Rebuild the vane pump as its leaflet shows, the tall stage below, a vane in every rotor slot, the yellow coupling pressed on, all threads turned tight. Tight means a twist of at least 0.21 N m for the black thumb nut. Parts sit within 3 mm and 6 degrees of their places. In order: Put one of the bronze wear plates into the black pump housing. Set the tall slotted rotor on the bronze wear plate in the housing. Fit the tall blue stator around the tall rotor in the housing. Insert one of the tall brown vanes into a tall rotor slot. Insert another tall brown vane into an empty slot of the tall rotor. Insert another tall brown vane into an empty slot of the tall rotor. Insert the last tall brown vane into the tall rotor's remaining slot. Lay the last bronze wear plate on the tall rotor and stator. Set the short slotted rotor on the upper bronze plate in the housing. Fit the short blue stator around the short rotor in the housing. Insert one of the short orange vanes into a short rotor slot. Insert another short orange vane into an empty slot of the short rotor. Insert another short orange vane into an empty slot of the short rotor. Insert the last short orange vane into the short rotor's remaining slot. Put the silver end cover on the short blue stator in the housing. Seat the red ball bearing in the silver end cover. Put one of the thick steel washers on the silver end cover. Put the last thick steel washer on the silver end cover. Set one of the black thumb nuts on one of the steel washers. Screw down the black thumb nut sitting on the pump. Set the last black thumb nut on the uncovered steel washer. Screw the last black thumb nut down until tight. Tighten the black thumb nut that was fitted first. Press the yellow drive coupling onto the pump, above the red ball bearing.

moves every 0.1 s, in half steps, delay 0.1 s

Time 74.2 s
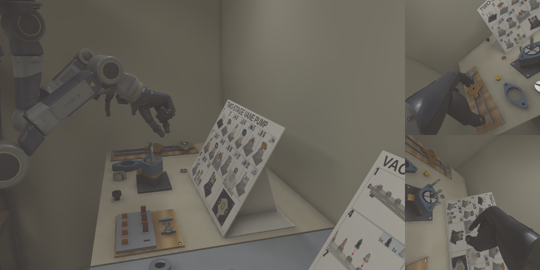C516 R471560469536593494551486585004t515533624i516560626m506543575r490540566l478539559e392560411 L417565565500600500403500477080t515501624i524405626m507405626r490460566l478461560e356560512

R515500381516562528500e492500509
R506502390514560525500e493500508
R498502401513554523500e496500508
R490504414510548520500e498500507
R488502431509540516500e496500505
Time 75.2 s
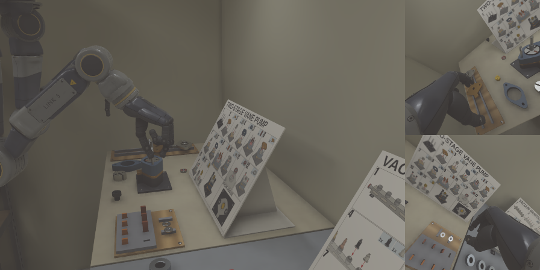C516 R470561429500600500597500522004t515533624i516560626m506543575r490540566l478539559e388560414 L417565565500600500403500477080t515501624i524405626m507405626r490460566l478461560e356560512

hold
hold
hold
R492506499499474496500
R485512497497446490500i499500500
R481514495497438487500
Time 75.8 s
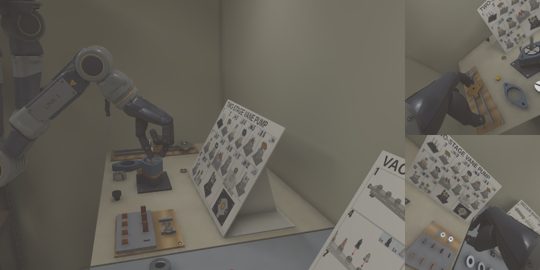C516 R470562429501600499595499531004t515533624i516560626m506543575r490540566l478539559e387560414 L417565565500600500403500477080t515501624i524405626m507405626r490460566l478461560e356560512

R482514496497438487500
R482516496496438488500
R485516497496438488500
R485516497497438490500
R484516495497438490500
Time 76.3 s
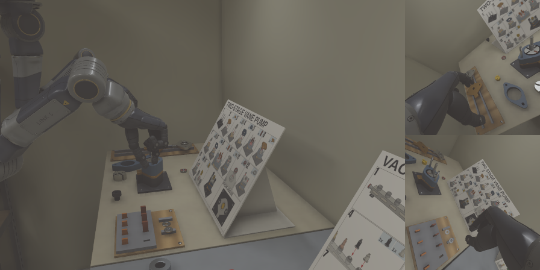C516 R466566428514599500561491579004t515533624i515561626m506543575r490540566l478539559e384560414 L417565565500600500403500477080t515501624i524405626m507405626r490460566l478461560e356560512

R484522495496438488500
R484528495496438488500t500499500i500501500
R484540495497438490500
R484554495497440490500
R488574497498456491500
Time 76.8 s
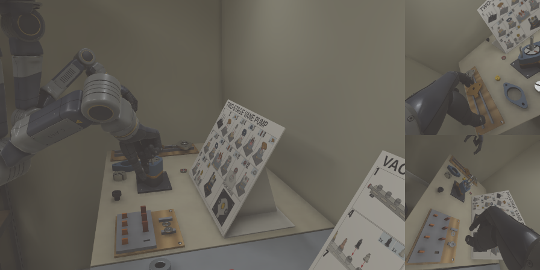C516 R462574427522597508504491599005t515533624i515561626m506543575r490540566l478539559e389560413 L417565565500600500403500477080t515501624i524405626m507405626r490460566l478461560e356560512

R492592499498472494500
R494600499
R496594498
R496556498
R499516498
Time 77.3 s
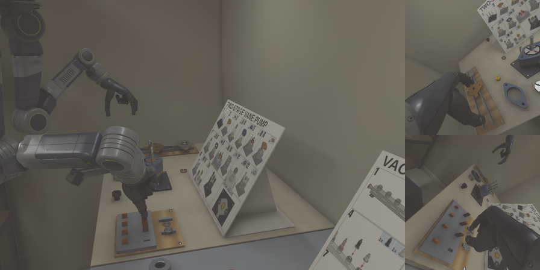C516 R461598427524596513480492598005t515532624i515561626m506543575r490540566l478539559e386560414 L417565565500600500403500477080t515501624i524405626m507405626r490460566l478461560e356560512

hold
hold
R497498500
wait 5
R498500501
hold
R498498501500498500500
hold
